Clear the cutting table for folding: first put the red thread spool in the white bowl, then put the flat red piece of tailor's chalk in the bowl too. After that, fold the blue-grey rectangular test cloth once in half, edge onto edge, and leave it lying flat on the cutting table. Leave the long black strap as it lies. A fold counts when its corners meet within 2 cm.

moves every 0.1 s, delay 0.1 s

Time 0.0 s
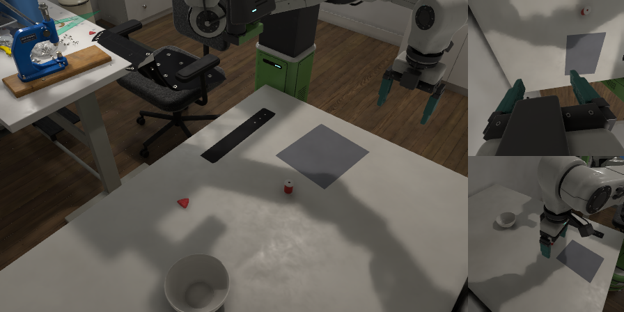C544 R599642430500600500424500565094e572596508

hold
R500497500
R500490500e500491500
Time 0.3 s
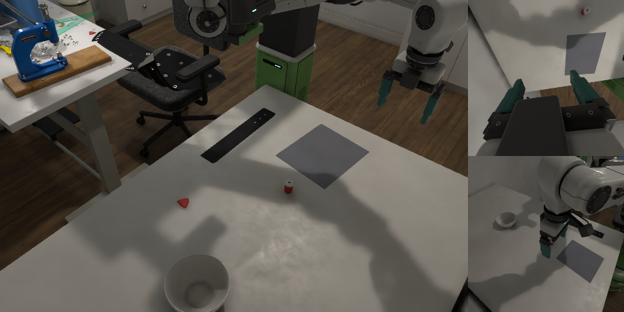C544 R599642430500600500424500565094e572596508

R500481500e500482500
R500477500e500477500
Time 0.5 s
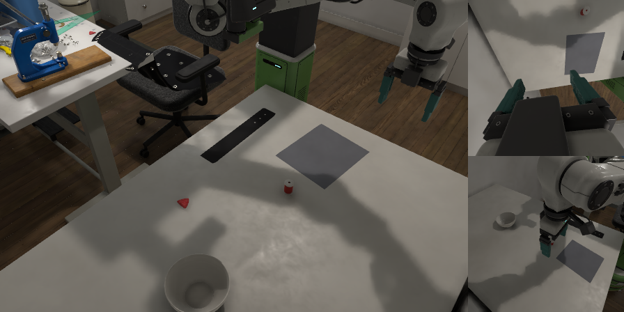C544 R599638430500600500424500565094e572594507

R500479500e500478500
R500483500e500482501
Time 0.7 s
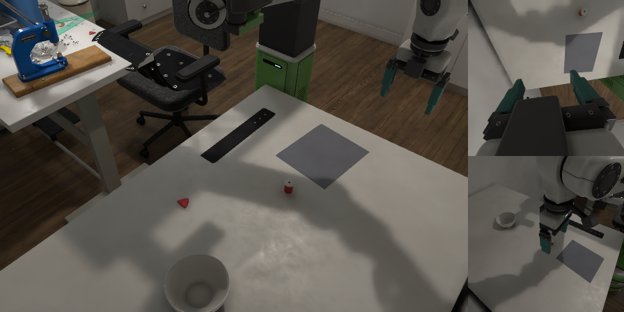C544 R599634430500600500424500565094e572589507

Re500490501
hold
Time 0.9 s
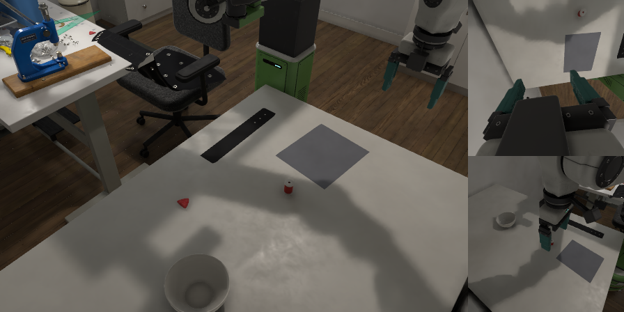C544 R599630430500600500424500565094e572585507

hold
R499498500
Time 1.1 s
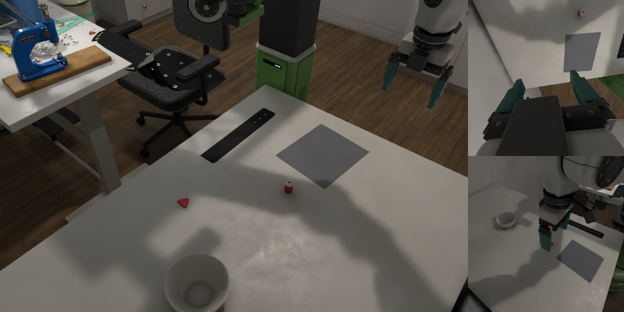C544 R599631430500600500424500565094e572584508

hold
R499500500500500500462
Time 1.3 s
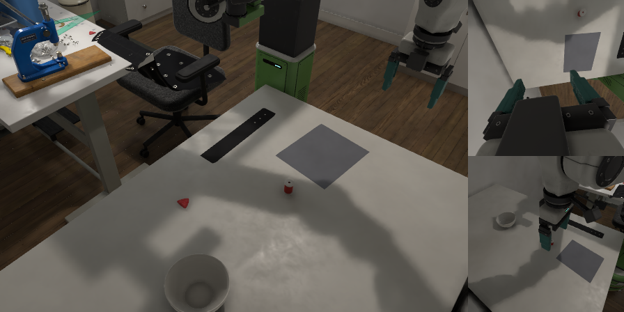C544 R599630430500600500424500565094e572584507

R493505502
R485512503500499500500
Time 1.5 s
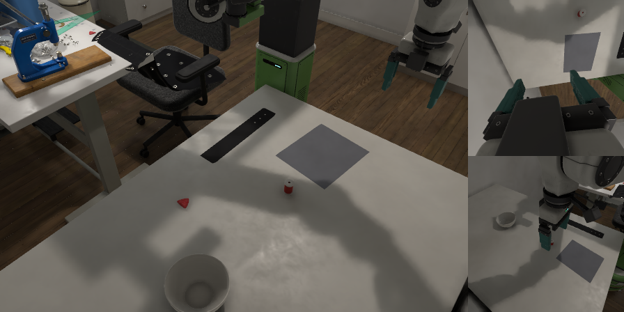C544 R598631430500600500424500565094e572584507

R478519504500498500500
R473524504500498500500
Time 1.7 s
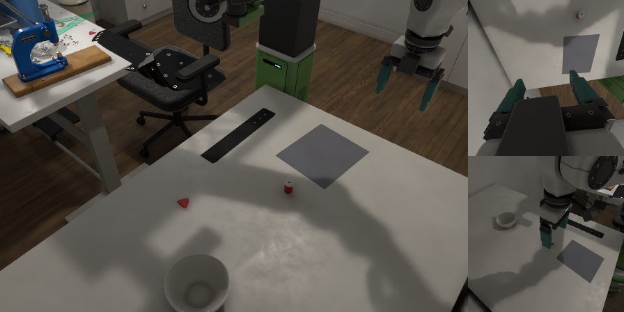C544 R595634431500600500424500564087e573585509

R468530505500498500500
R465534506500498501500e504512513
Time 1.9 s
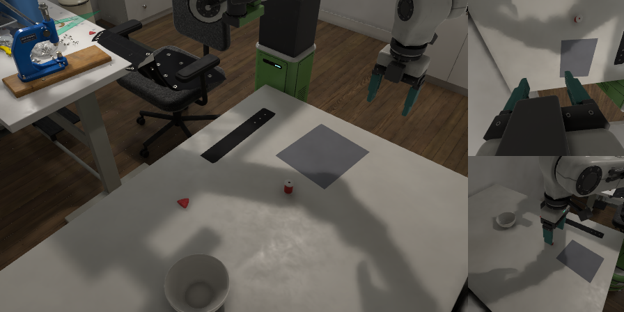C544 R588640432501600500423500563069e574587512

R464537507500498501500e504514511
R464538506500497500500e503514508
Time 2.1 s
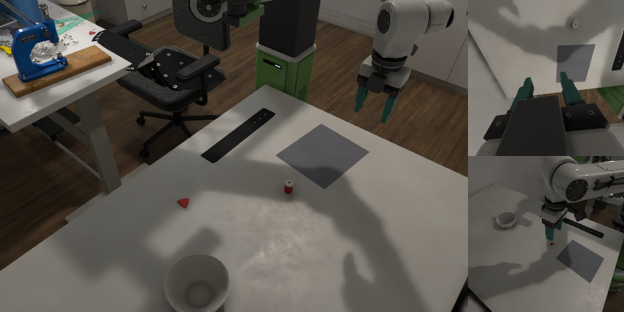C544 R581648433500600500422500562056e574590515

R464539506e503517504
R465539506500498501500e503518502
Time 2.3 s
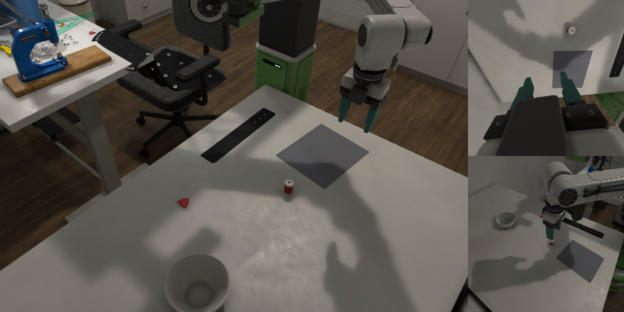C544 R573656434501600500420501560056e575593517

R466540506500497501500e503520500
R467541505e502519496
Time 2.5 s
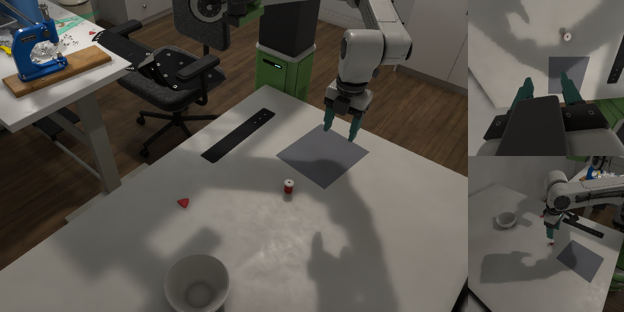C544 R564667436500600500419500559056e576599517

R468541505500498500500
R468542505500498500500
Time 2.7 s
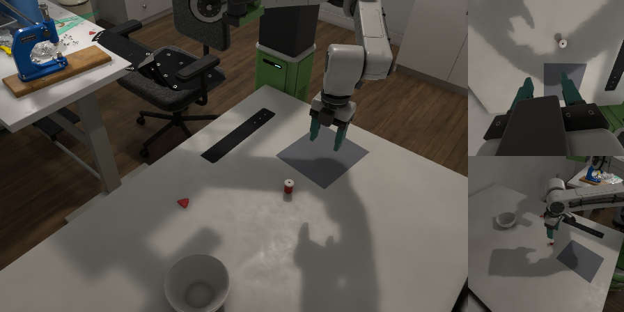C544 R558674437500600500418500558056e576601517

R469543505500498500500
R471543505500498500500
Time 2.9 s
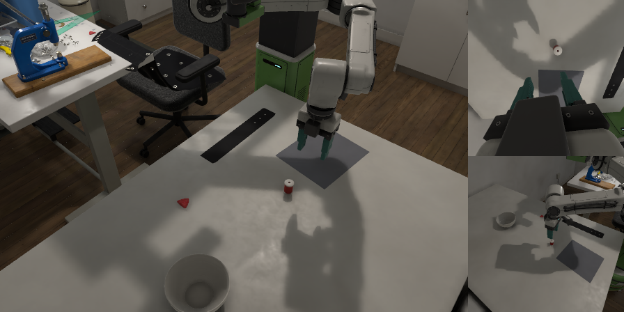C544 R551683438500600500417500556056e577606515

R476540504500498500500e499522490
R482536503e498520490
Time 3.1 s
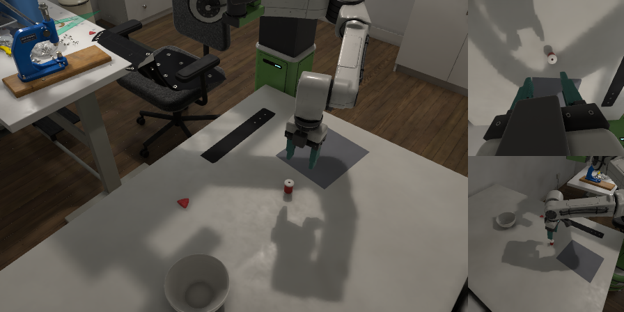C544 R546693439500600500417500555056e577612513

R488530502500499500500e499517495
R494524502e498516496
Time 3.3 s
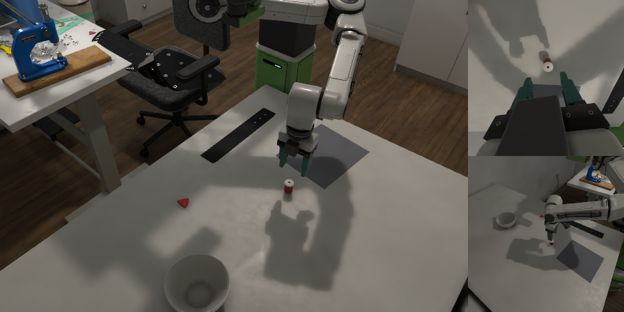C544 R542700439500600500416500555056e576616511

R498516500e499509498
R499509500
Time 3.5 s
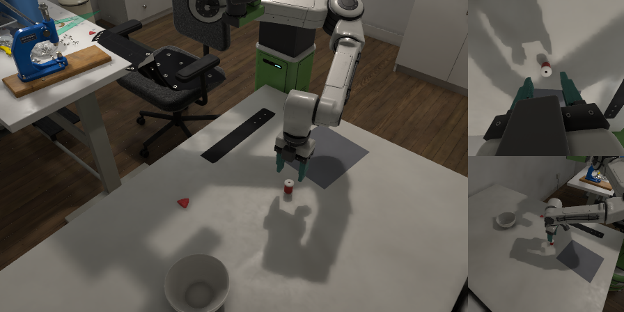C544 R541705440500600500416500554056e576621510

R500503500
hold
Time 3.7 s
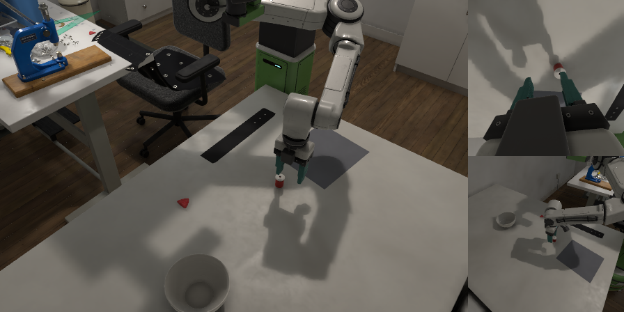C544 R541706440500600500416500554056e576621510

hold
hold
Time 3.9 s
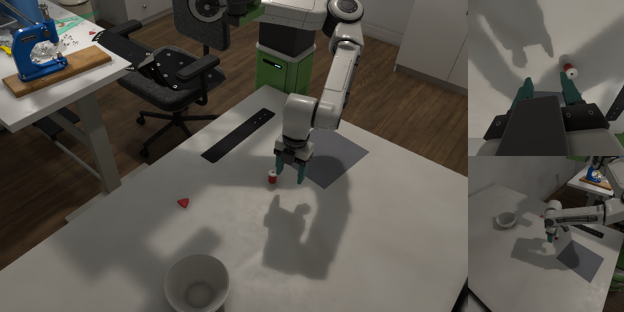C544 R541706440500600500416500554056e576621510

hold
R494499506
R488498513500500501500
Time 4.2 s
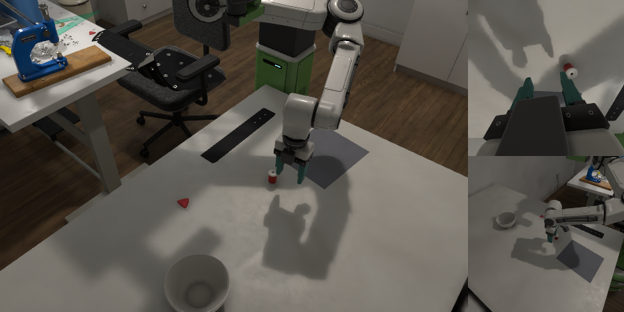C544 R541706440500600500416500554056e576621510

R483498518
R481499519
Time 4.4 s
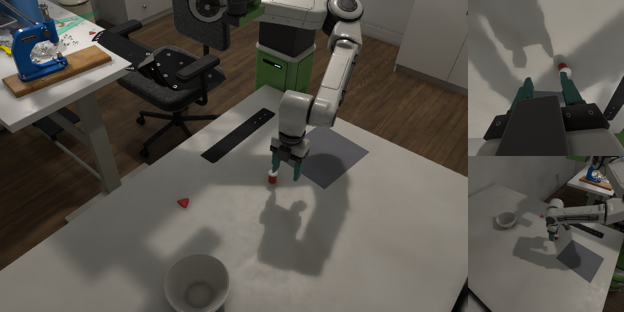C544 R538706443500600500416500554056e576621511

R483502517
R487505513
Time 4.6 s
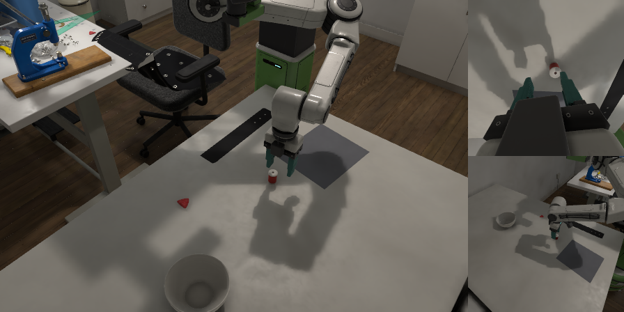C544 R534706447500600500416500554056e576621513

R493506507
R497505503
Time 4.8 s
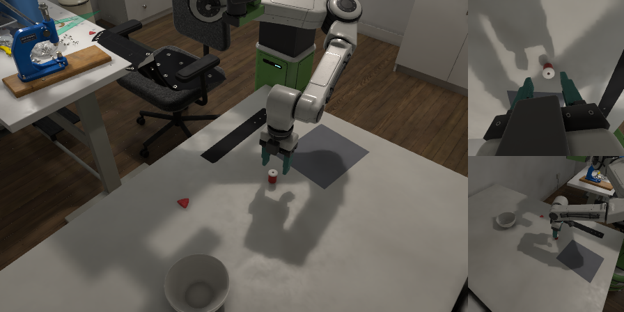C544 R531707449500600500416500554056e576622514

hold
hold
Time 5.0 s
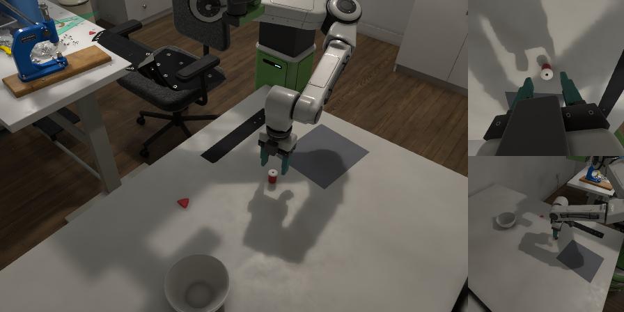C544 R531708450500600500416500554056e576623514

hold
R498509500
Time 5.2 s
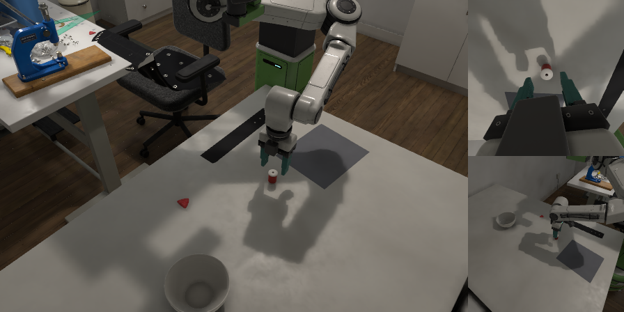C544 R531708450500600500416499554056e576623514

R497518501499500499500
R497524501
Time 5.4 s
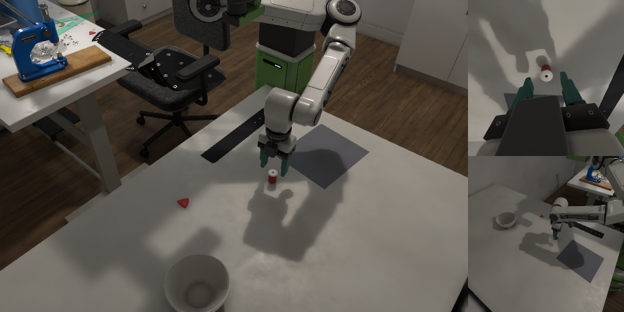C544 R530711450500600500416500554056e576624514

R498524500500500500460e498511495
R500518500500500500460e498508496
